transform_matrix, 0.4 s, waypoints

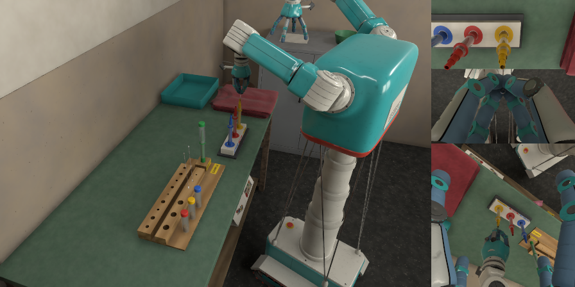R 359 -110 478, 0 0 -100, -19 98 0, 126, tips 0 -73 123, 72 0 123, 0 72 123, -72 0 123. L 487 39 238, -2 0 -100, 91 -42 -2, 0, tips 0 6 124, 6 0 124, 0 -6 124, -6 0 124. Base. Camera -255 1131 903, 51 -63 -59, -78 -63 -1
right matrix: -0.982 -0.188 0.002 0.359 -0.188 0.982 -0.004 -0.110 -0.001 -0.004 -1.000 0.478; gripper: 0.126; thumb: 0.000 -0.073 0.123; index: 0.072 0.000 0.123; middle: 0.000 0.072 0.123; ring: -0.072 0.000 0.123
left matrix: 0.421 0.907 -0.025 0.487 0.907 -0.421 0.002 0.039 -0.009 -0.023 -1.000 0.238; gripper: 0.000; thumb: 0.000 0.006 0.124; index: 0.006 0.000 0.124; middle: 0.000 -0.006 0.124; ring: -0.006 0.000 0.124
base: 0.000 0.000 0.000

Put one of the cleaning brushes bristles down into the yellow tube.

right matrix: -0.982 -0.188 0.001 0.359 -0.188 0.982 -0.004 -0.110 -0.001 -0.004 -1.000 0.477
left matrix: 0.421 0.907 -0.023 0.486 0.907 -0.421 0.000 0.039 -0.009 -0.021 -1.000 0.211; thumb: 0.000 0.003 0.122; index: 0.002 0.000 0.122; middle: 0.000 -0.002 0.122; ring: -0.002 0.000 0.122
